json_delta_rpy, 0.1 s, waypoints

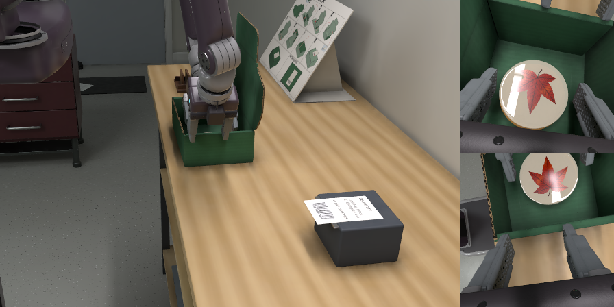R 427 -117 85, -1 45 -89, 100 1 0, 61. L 455 -10 52, 2 -71 -70, -100 -2 -1, 94. Base. Camera 245 -1215 571, 19 88 -43, 98 -19 3

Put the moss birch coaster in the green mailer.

{"right": {"position": {"x": 0.3, "y": 0.8, "z": -0.8}, "rotation": {"roll": -0.1, "pitch": 0.0, "yaw": 0.1}}, "left": {"position": {"x": -0.3, "y": 28.9, "z": 42.1}, "rotation": {"roll": 0.5, "pitch": -0.2, "yaw": -0.4}}, "base": {"forward": -0.2, "left": 0.0, "turn_left": 0.0}}
